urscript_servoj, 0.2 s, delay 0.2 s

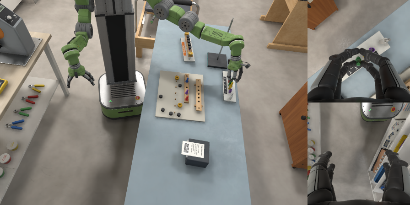R joints 11 -30 71 72 119 149 18, 423 -263 62, 0 0 -100, 0 100 0, 126, tips 18 -74 147, 18 74 147, -18 74 147, -18 -74 147. L joints 48 51 20 23 159 88 -131, 560 699 93, 29 19 -94, 55 -84 0, 0, tips 18 7 146, 18 -6 146, -18 -12 147, -18 11 147. Torso joints 690. Base. Camera 1382 -35 1143, -56 15 -82, 18 98 5
servoj([0.1940, -0.5310, 1.2435, 1.2626, 2.0799, 2.5992, 0.3145]) # right
rq_move(0) # right
set_thumb([0.018, -0.074, 0.147]) # right
set_index([0.018, 0.074, 0.147]) # right
set_middle([-0.018, 0.074, 0.147]) # right
set_ring([-0.018, -0.074, 0.147]) # right
servoj([0.8389, 0.8835, 0.3468, 0.4076, 2.7799, 1.5410, -2.2941]) # left
rq_move(255) # left
set_thumb([0.018, 0.007, 0.146]) # left
set_index([0.018, -0.006, 0.146]) # left
set_middle([-0.018, -0.012, 0.147]) # left
set_ring([-0.018, 0.011, 0.147]) # left
set_torso([0.690])
set_base([0.000, 0.000, 0.0000])

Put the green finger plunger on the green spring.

servoj([0.8390, 0.8970, 0.3181, 0.3992, 2.7902, 1.5158, -2.2860]) # left
set_thumb([0.018, 0.005, 0.145]) # left
set_index([0.018, -0.003, 0.145]) # left
set_middle([-0.018, -0.006, 0.145]) # left
set_ring([-0.018, 0.005, 0.145]) # left
